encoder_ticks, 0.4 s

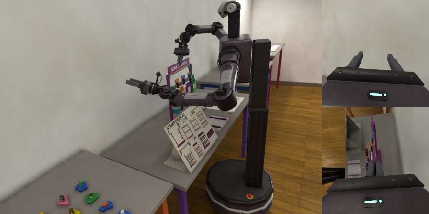R joints -44 120 66 121 -54 33 93, 444 -109 454, 16 55 -82, 96 -29 -1, 4. L joints -3 67 -15 112 42 -14 40, 604 417 482, 92 14 37, 22 -96 -17, 74. Torso joints 783. Base. Camera 51 1469 800, 32 -86 -39, -95 -30 -11
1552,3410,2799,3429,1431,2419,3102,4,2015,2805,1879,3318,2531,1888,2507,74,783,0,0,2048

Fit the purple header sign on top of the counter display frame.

1544,3405,2790,3436,1440,2405,3100,0,2015,2805,1879,3318,2531,1888,2508,74,783,0,0,2048
